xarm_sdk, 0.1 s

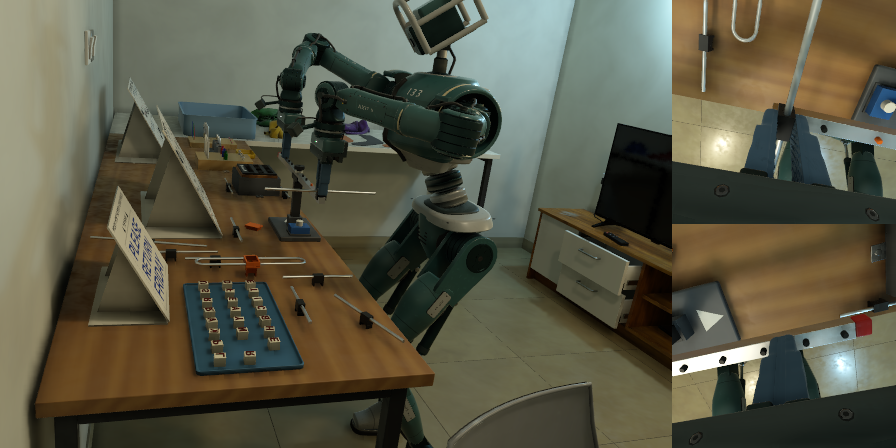R 392 -158 177, 1 -1 -100, -2 -100 1, 0. L 401 247 181, 1 0 -100, -2 -100 0, 13. Base. Camera 798 1496 509, -32 -90 -30, -95 30 11
right.set_servo_cartesian([392.3, -158.2, 176.5, 179.3, -0.5, -1.3])
right.set_gripper_position(0)
left.set_servo_cartesian([400.9, 246.5, 181.4, -179.8, -0.7, -1.0])
left.set_gripper_position(102)
base.move(0.0, 0.0, 0.0)

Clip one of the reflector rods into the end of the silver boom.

right.set_servo_cartesian([393.3, -158.7, 168.4, 179.0, -0.1, -1.3])
right.set_gripper_position(3)
left.set_servo_cartesian([401.0, 246.5, 164.0, -179.8, -0.3, -1.1])
left.set_gripper_position(0)
base.move(0.0, 0.1, 0.0)
